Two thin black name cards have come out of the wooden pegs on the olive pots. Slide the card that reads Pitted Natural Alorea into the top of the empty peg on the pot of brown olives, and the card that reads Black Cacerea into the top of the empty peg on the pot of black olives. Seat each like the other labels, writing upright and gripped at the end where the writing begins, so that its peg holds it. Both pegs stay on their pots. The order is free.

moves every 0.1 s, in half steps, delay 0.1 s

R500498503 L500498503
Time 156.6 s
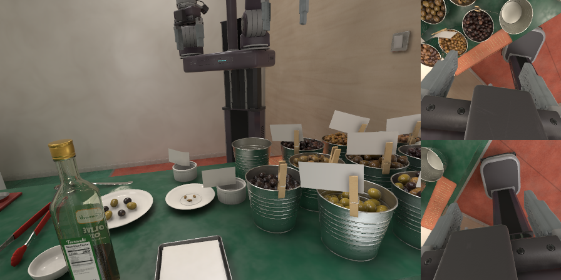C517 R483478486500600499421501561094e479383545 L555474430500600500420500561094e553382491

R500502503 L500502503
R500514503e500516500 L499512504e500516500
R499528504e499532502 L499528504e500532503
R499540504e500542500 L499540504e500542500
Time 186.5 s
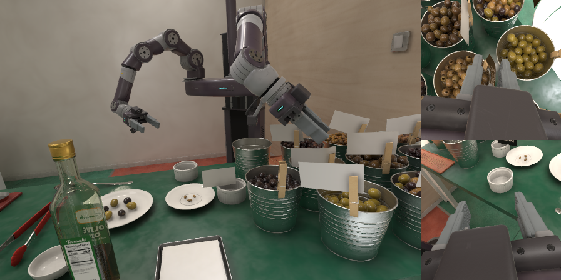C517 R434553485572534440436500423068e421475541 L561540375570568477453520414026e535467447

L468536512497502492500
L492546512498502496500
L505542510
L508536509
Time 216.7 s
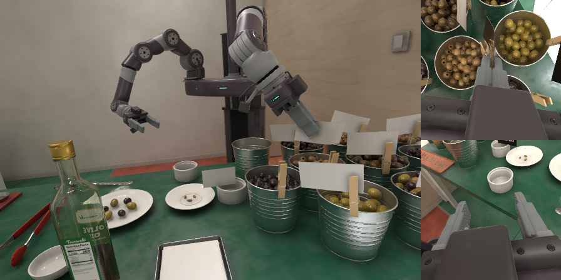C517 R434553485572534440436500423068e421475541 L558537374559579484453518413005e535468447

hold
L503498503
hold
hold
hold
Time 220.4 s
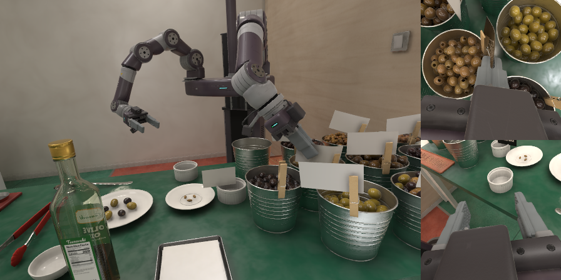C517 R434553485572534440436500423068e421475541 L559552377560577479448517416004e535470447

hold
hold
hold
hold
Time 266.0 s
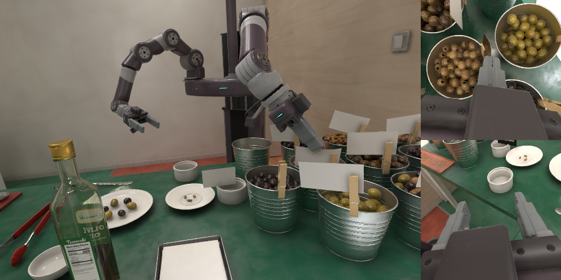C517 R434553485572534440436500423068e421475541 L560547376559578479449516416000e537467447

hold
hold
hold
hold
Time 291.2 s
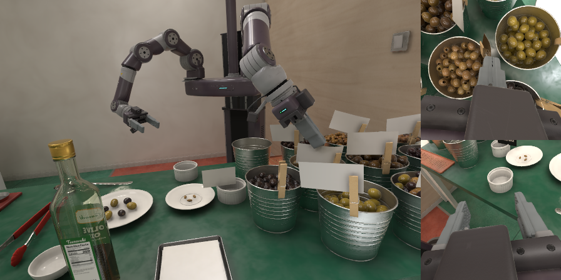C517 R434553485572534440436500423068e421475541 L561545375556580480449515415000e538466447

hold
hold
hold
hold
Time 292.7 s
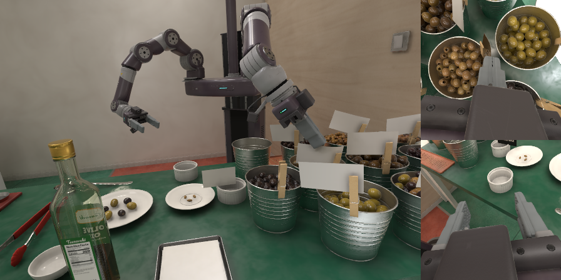C517 R434553485572534440436500423068e421475541 L561545376556580480449515415000e538466447

L502492501
hold
L502494501
hold
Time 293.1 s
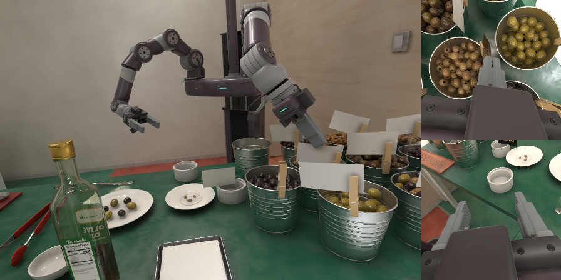C517 R434553485572534440436500423068e421475541 L561544375556580480449515415000e538465447

L502494501
hold
hold
hold
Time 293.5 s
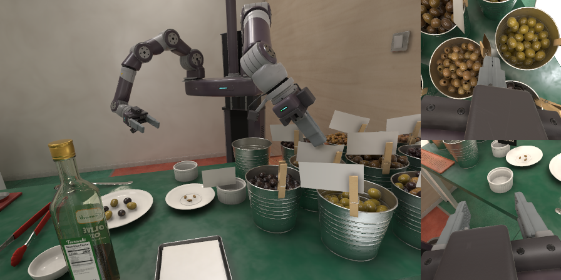C517 R434553485572534440436500423068e421475541 L561544375556580480449515415000e539465447

hold
hold
hold
hold
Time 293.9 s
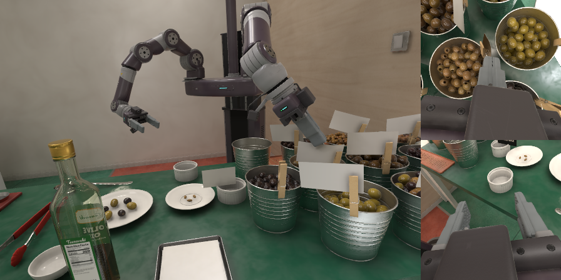C517 R434553485572534440436500423068e421475541 L561544375556580480449515415000e539465447

hold
hold
hold
hold
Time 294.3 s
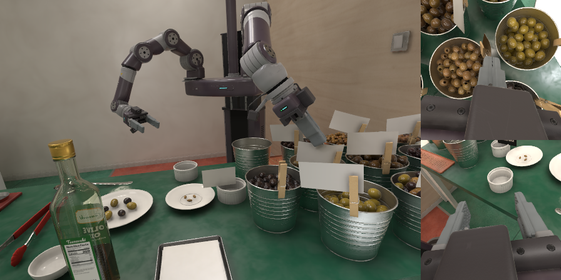C517 R434553485572534440436500423068e421475541 L561544375556580480449515415000e538465447

hold
hold
hold
hold
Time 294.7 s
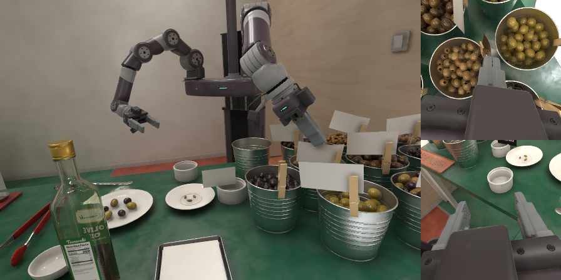C517 R434553485572534440436500423068e421475541 L561544375556580480449515415000e538465447

hold
hold
hold
hold
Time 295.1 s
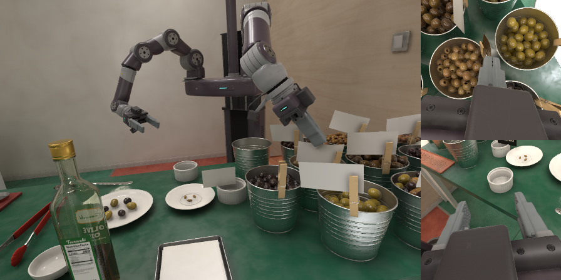C517 R434553485572534440436500423068e421475541 L561544375556580480449515415000e538465447

L500496503
hold
hold
hold
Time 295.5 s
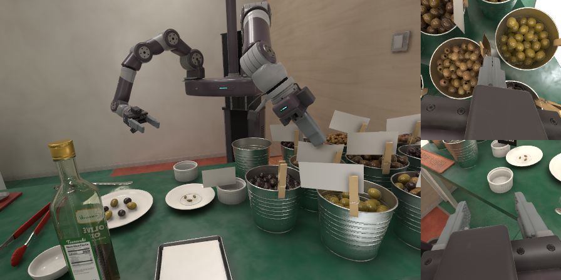C517 R434553485572534440436500423068e421475541 L561544375556580480449515415000e538465448

L500494503
hold
hold
hold
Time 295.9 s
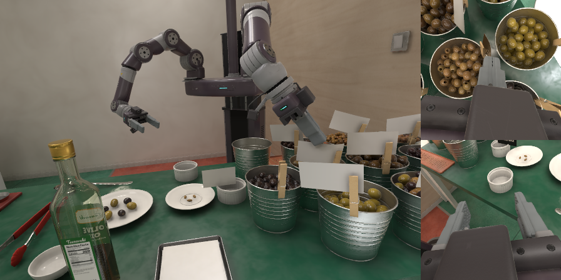C517 R434553485572534440436500423068e421475541 L561543375556580480449515415000e538465448

hold
hold
hold
hold
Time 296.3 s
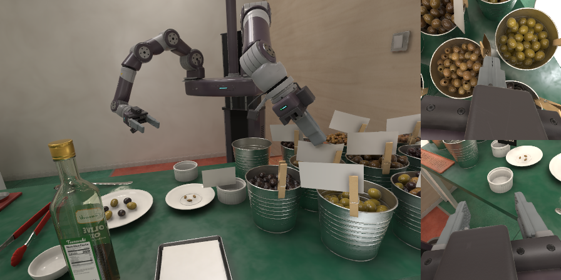C517 R434553485572534440436500423068e421475541 L561543375556580480449515415000e538465448

hold
hold
hold
hold
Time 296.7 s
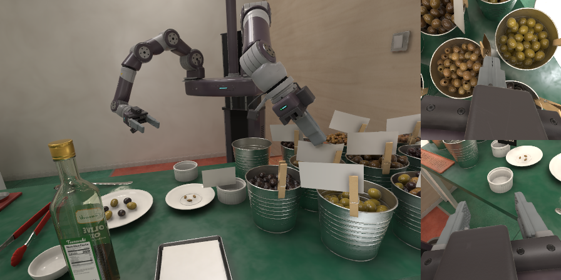C517 R434553485572534440436500423068e421475541 L561543375556580480449515415000e538465448

hold
hold
hold
hold
hold
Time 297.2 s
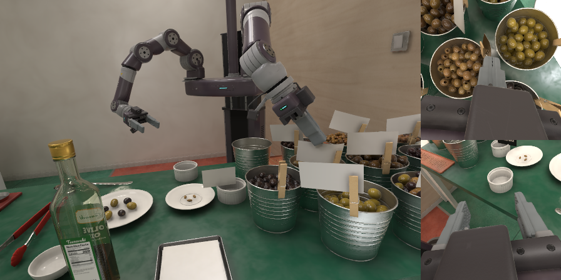C517 R434553485572534440436500423068e421475541 L561543375556580480449515415000e538465448

hold
hold
hold
hold
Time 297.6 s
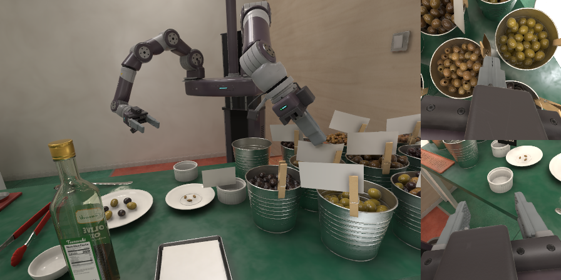C517 R434553485572534440436500423068e421475541 L561543375556580480449515415000e538465448

hold
L502496501
hold
hold
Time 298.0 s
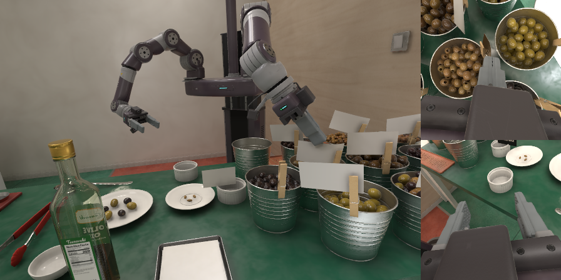C517 R434553485572534440436500423068e421475541 L561543375556580480449515415000e538465448

hold
hold
L502496501
hold
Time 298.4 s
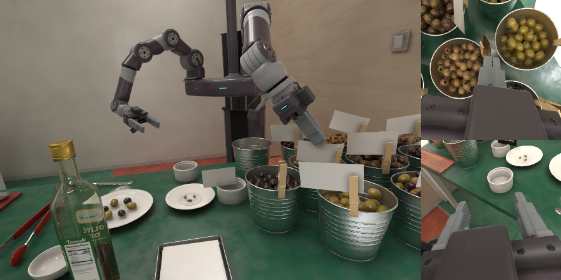C517 R434553485572534440436500423068e421475541 L561543375556580480449515415000e538465448

hold
L500496503
hold
hold
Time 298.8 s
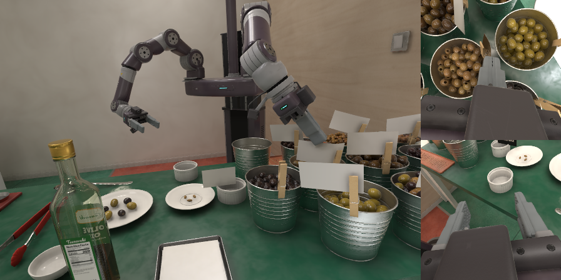C517 R434553485572534440436500423068e421475541 L561543375556580480449515415000e538465448

hold
L502496501
hold
hold
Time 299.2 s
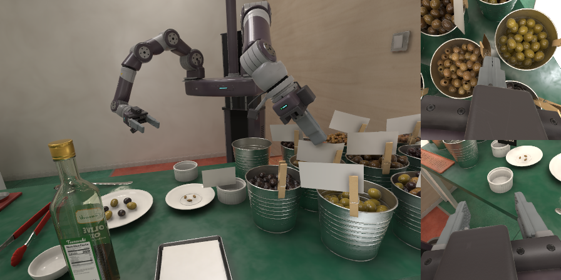C517 R434553485572534440436500423068e421475541 L561543375556580480449515415000e538465448

L500496503
hold
hold
L502496501
